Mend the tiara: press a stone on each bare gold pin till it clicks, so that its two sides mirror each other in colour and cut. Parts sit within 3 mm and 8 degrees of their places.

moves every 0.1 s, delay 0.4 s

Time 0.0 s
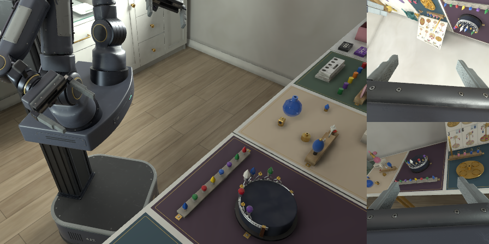C540 R430625412586536463453527416110e404557491 L483601505507532406588542521110e410558591

hold
B502498495
B507494484
R500500499 L500500499 B515488467
B522482452
B527476439
B530473431
B532471427
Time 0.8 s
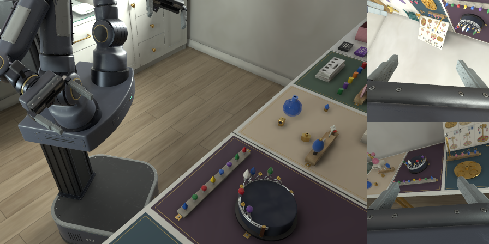C540 R428624410585535461451526417110e404557490 L483601501505532405589542519110e413558589

B532471426
B529474432
B526478441
B521482452
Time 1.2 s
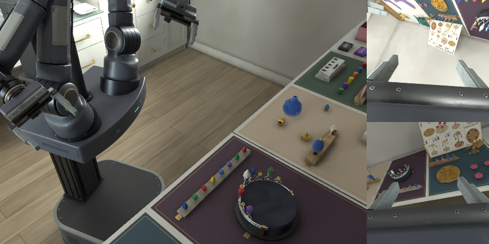C540 R418624393576536446437526427110e409557478 L489601473488532406591542503110e433558575

B514488469
B507494484
hold
hold
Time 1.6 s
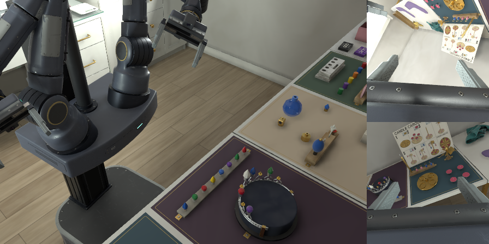C540 R406625378565536433424527440110e412557462 L490601443470533410590542486110e455558552

hold
hold
hold
hold
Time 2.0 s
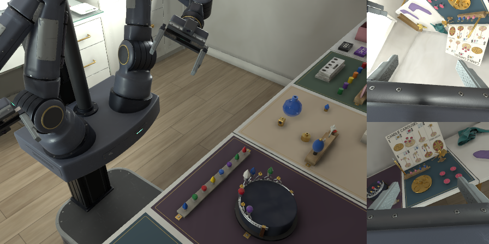C540 R402625375562536430422527443110e412557457 L489601437467532411589542482110e460558545

L500506497503502497500
L501515493506504493500
L502527487510508487500
L504537484514511482490
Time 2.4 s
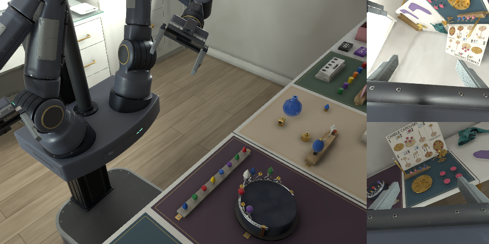C540 R402625375562536430422526443110e412557458 L489601437467532411589542482110e460558545

L505542482516514479500
L506544482516516478481
L506543482514517478500
L507542483513518477487
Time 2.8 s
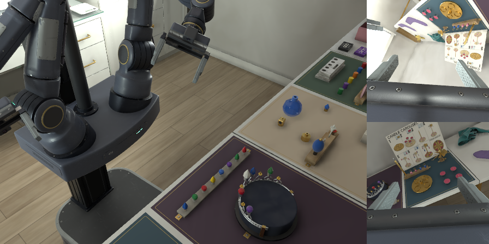C540 R402625375562536430422526443110e412557458 L490609433465546418592532479110e464557541

L507539485513518478500
L508537485512519478491
L509536485511521478500
L509536486511522478490
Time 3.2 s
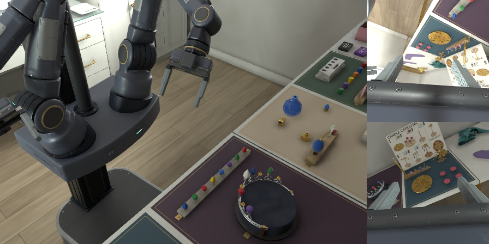C540 R402625375562536430422526443110e412557458 L493627426467572439592510462084e476555527

L509535486510522479500
L510532486509522480491
L510532487509523480500
L510532487509524480491
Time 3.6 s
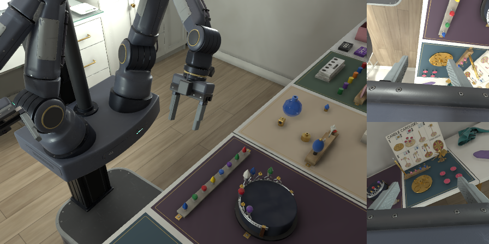C540 R402625375562536430422526443110e412557458 L496643419478590462577492437066e484556510

L510531487508524481500
L511530487508525482490
L511529489507525483500
L510529490507526483497
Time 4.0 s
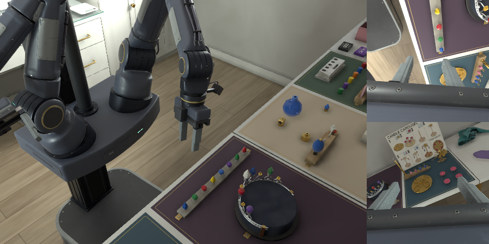C540 R402625375562536430422526444110e412557458 L500657414495598479549484414047e487558493

L510529492507526484500
L510527493507524485500
L509522495505520488500
L507518496504516491500
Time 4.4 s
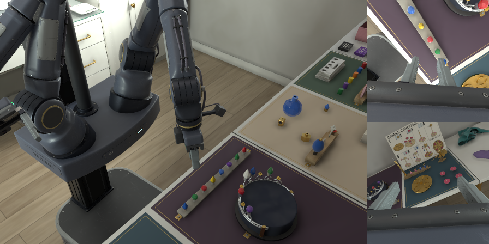C540 R402625375562536430422526444110e412557458 L505670409514598488512487402031e486563478

L505512498503511494500
L503507500502507496500
hold
hold
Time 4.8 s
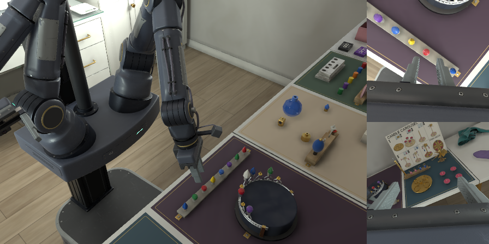C540 R402625375562536430422527443110e412557458 L509680406529595490478497403032e483568466

hold
hold
hold
hold
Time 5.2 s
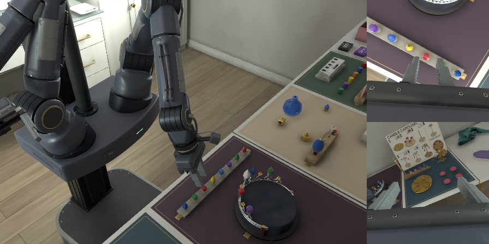C540 R402625375562536430422527443110e412557458 L510683406532594490470500405032e481570463

L499499502
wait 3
L501507501
L503516501
L505522501
L506523500
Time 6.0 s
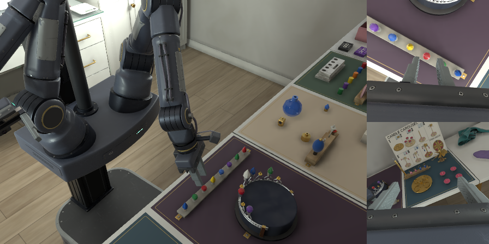C540 R402625375562536430422527443110e412557458 L510683406532594490470500405032e481569463

L506519500
L505514500
hold
L500501500
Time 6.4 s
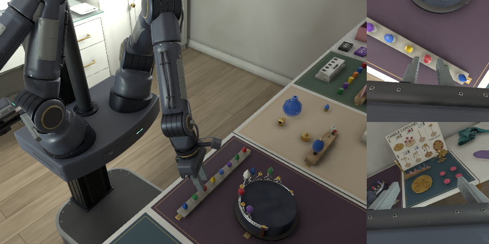C540 R402625375562536430422527443110e412557458 L512690406532594490470500405032e482572460

L499499500
L499500500499500500469
hold
hold
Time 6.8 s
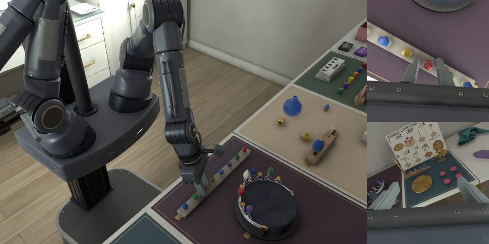C540 R402625375562536430422527443110e412557458 L514695406532594490470500405032e483576456

hold
hold
hold
hold
hold
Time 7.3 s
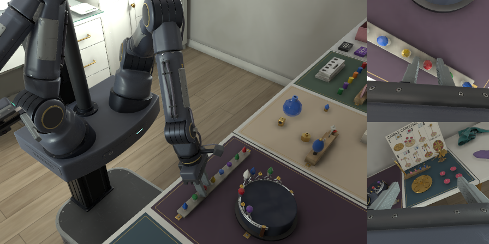C540 R402625375562536430422527443110e412557458 L513695405532594489470500405029e482576456

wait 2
L500490501
L501479501
L504466501
L510457502
L521452502
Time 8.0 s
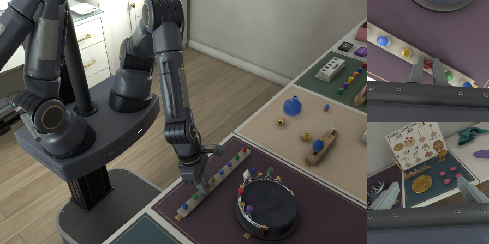C540 R402625375562536430422527443110e412557458 L513695405532594490470500405017e483576456

L531455503
L541462504
L546470504
L551477504501500499500
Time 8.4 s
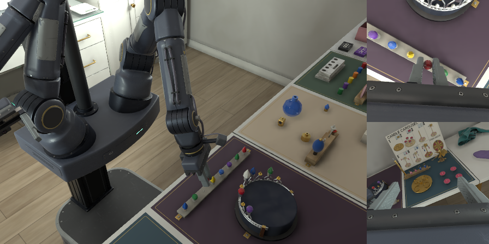C540 R402625375562536430422527443110e412557458 L515683405532594489470500405017e484570464

L552485504
L551495503
L543504503
L527512502
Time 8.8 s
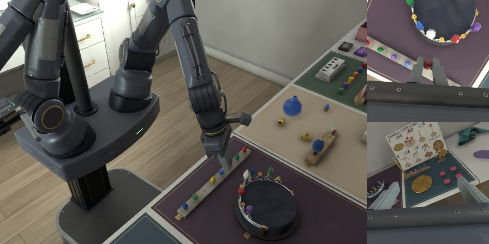C540 R402625375562536431422527443110e412557458 L531667407532594489470499405017e491567474

L513514501
L504510501
hold
hold
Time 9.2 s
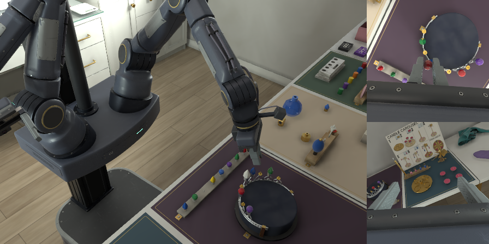C540 R402625375562536430422527443110e412557458 L551664408532594490469500405017e500572475

hold
L499499500
hold
L499499500
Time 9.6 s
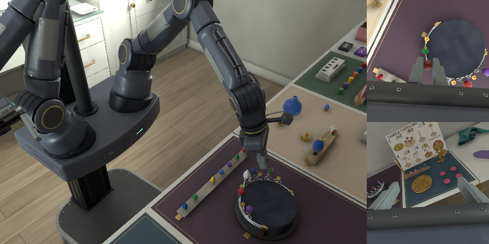C540 R402625375562536430422526443110e412557458 L555669408533594490470500405017e502575473

L499499499
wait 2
L499499501
hold
L499502501
L499506501
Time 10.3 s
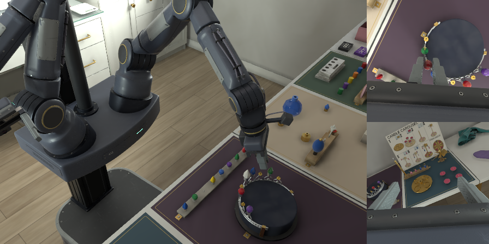C540 R402625375562536430422527443110e412557458 L555669408533594490470500405017e502575473

L498509501
L498510501e505505499
L499510501e505505499
L500510501
L499509501
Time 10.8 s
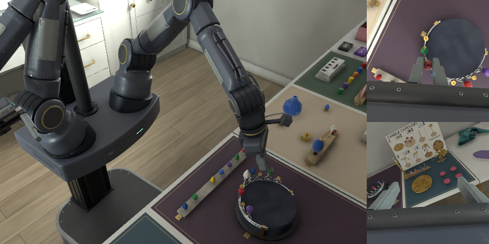C540 R402625375562536430422527443110e412557458 L555670408533594490470500405017e502575473

L499508501
L499507501
L499508501
L498510501
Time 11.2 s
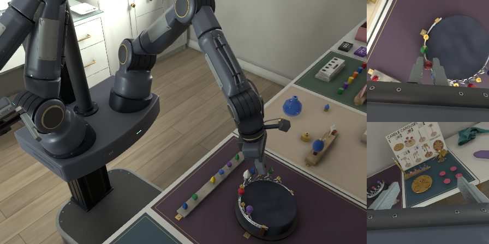C540 R402625375562536430422526443110e412558458 L554675408533594490470500405017e503577472

L498512501
L498513501
hold
L498507501
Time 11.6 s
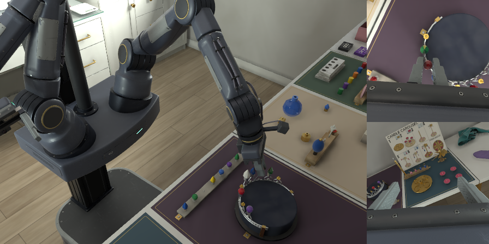C540 R402625375562536430422526443110e412557458 L554676408533594489470500405017e503578471

L499499501
L499496501
L499495501500500501500
hold
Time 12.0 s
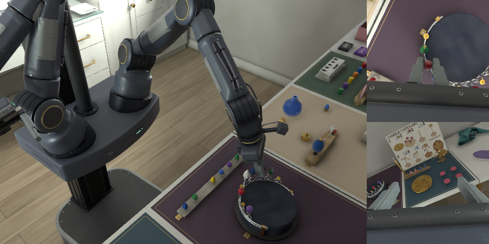C540 R402625375562536430422527443110e412557458 L554677408534593489470500405017e503578470

hold
L499499501
hold
hold
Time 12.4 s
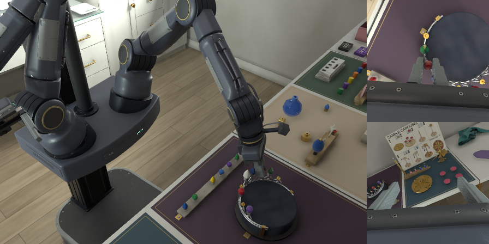C540 R403625375562536430422526443110e413558458 L554677408532594490470500405016e504578471

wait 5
L499499501500500500515
hold
hold
hold
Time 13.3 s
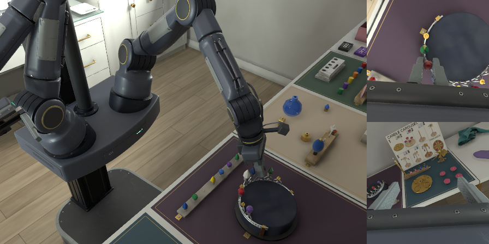C540 R402625375562536430422527443110e412557458 L554677408532594489470500405016e504578471

L500500500
hold
hold
hold
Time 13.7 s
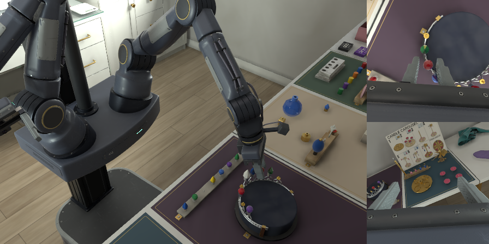C540 R402625375562536430422527443110e412557458 L554677408532594489470500405031e504578471

L498486501
L497472503
L492461509500502500500
L485462517500505500500
L475469527500509499500
